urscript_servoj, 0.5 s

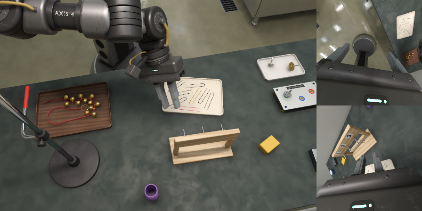R joints 28 48 -41 102 -58 -66 -4, 545 -417 113, 52 -29 -80, -85 -28 -45, 22. L joints 128 -5 -121 102 -48 30 -162, 457 -9 388, 0 0 -100, 0 -100 0, 110. Torso joints 836. Camera 706 -688 669, -29 39 -87, 82 57 -2
servoj([0.4959, 0.8403, -0.7080, 1.7744, -1.0125, -1.1501, -0.0683]) # right
rq_move(203) # right
servoj([2.2396, -0.0894, -2.1148, 1.7872, -0.8417, 0.5303, -2.8225]) # left
rq_move(0) # left
set_torso([0.836])

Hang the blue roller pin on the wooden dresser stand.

servoj([0.8583, 0.7419, -1.5249, 1.5898, -0.5674, -1.4721, -0.4515]) # right
